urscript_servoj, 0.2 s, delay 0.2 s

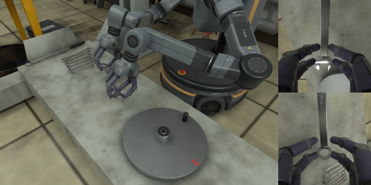R joints 53 -14 -66 77 31 -93 48, 612 301 116, 30 19 -93, 86 38 35, 30, tips 22 -26 175, 22 24 174, -22 23 174, -22 -24 174. L joints -31 63 26 131 54 -84 50, 527 485 107, 34 10 -94, -85 -40 -35, 19, tips 22 18 176, 22 -20 176, -22 -34 176, -22 32 176. Torso joints 85. Camera 397 1176 726, 3 -74 -67, -100 -4 0
servoj([0.9287, -0.2518, -1.1479, 1.3387, 0.5404, -1.6198, 0.8396]) # right
rq_move(204) # right
set_thumb([0.022, -0.026, 0.175]) # right
set_index([0.022, 0.024, 0.174]) # right
set_middle([-0.022, 0.023, 0.174]) # right
set_ring([-0.022, -0.024, 0.174]) # right
servoj([-0.5406, 1.0980, 0.4600, 2.2823, 0.9412, -1.4608, 0.8711]) # left
rq_move(223) # left
set_thumb([0.022, 0.018, 0.176]) # left
set_index([0.022, -0.020, 0.176]) # left
set_middle([-0.022, -0.034, 0.176]) # left
set_ring([-0.022, 0.032, 0.176]) # left
set_torso([0.085])

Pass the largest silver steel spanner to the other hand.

servoj([0.9263, -0.2491, -1.1430, 1.3441, 0.5435, -1.6178, 0.8384]) # right
rq_move(229) # right
set_thumb([0.022, -0.006, 0.167]) # right
set_index([0.022, -0.004, 0.162]) # right
set_middle([-0.022, -0.001, 0.165]) # right
set_ring([-0.022, 0.001, 0.164]) # right
servoj([-0.5404, 1.0982, 0.4596, 2.2827, 0.9406, -1.4611, 0.8727]) # left
rq_move(173) # left
set_thumb([0.022, 0.034, 0.176]) # left
set_index([0.022, -0.034, 0.176]) # left
set_middle([-0.022, -0.042, 0.176]) # left
set_ring([-0.022, 0.042, 0.176]) # left
